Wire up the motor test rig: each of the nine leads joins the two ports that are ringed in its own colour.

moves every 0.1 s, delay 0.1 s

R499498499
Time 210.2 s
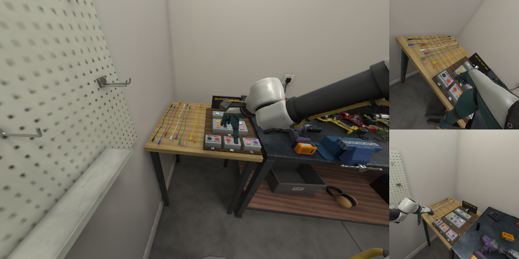C537 R538579355500600500477500597096t515488623i521606624m504606625r487607622l472604602e583489273 E486532

R499496499
R499490498e502494499
R499483498501500500500e503487499
R499476498e502480498
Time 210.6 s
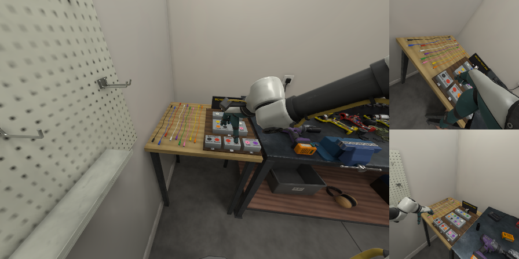C536 R538579356500600500477500597096t515488623i521606624m504606625r487607622l472604602e582489273 E486532

R500473498e499477497
R500470498501500500500e500476495
R500471497e503478495
R500471497501500500500e504478494
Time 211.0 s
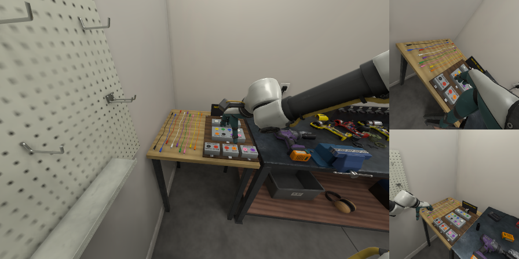C535 R537577359500600501477499597096t515488623i521606624m504606625r487607622l472604602e580490274 E486532

R500470497502500500500e505478494
R499471497e505479495
R499471496501500501500e504478495
R499472497501500501500e505479496
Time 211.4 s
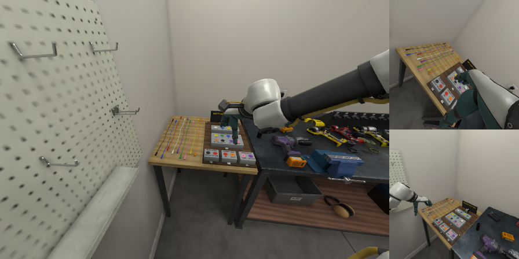C533 R537575361499600503477497597096t515488623i521606624m504606625r487607622l472604602e580488274 E486532

R499473498e505480497
R499473498501500500500e504479497
R499473498e504479497
R499478498e506482500
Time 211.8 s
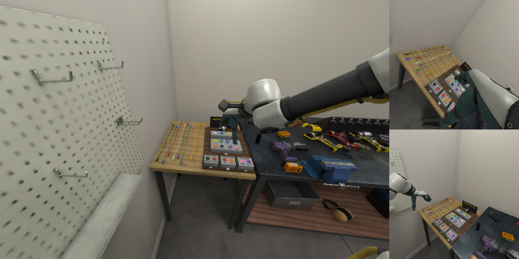C532 R537574362498600505477495597096t515488623i521606624m504606625r487607622l472604602e580488274 E486532

R499485498e509487503
R499493499
hold
hold
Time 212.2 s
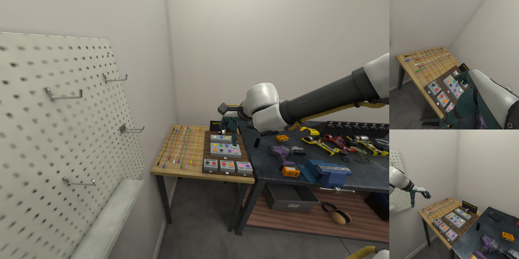C532 R537576363499600504477495597096t515488623i521606624m504606625r487607622l472604602e581490276 E486532

R498497499501500500500
hold
E499502
R499498499 E493519
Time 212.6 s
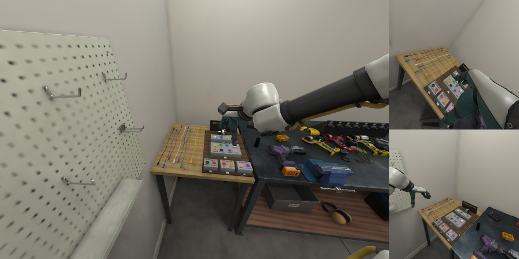C532 R536576363499600505477495597096t515488623i521606624m504606625r487607622l472604602e581490276 E486532

E483546
E473571
E469579
E475564
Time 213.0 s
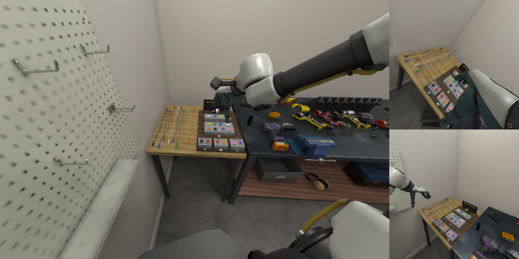C546 R524571368498600505468495595096t515488623i521606624m504606625r487607622l472604602e577485285 E481546

hold
hold
hold
hold
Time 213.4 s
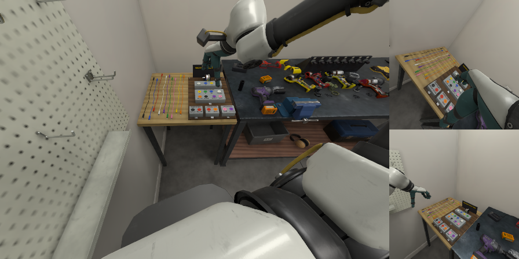C553 R517569371498600505463495593096t515488623i521606624m504606625r487607622l472604602e574483291 E478553

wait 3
Rm500498500
Ri498500500m500481499r500489501l500498501
Ri496500500m500456485r500458494l502476507
Ri495500500m502445462r502437467l506446496
Rm502459456r503449448l507439468
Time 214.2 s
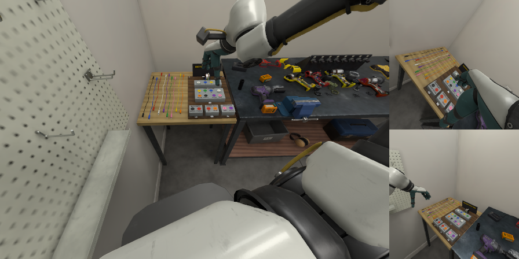C553 R517569371498600505463495593091t515488623i519606624m504584623r487590622l472598605e574483291 E478553

Ri498500500m502483469r502477457l505462455
Rm501496487l501489465
Rm500499494r500500495l500500486
Rt500501500i500499500m500500496r500501495l500501494
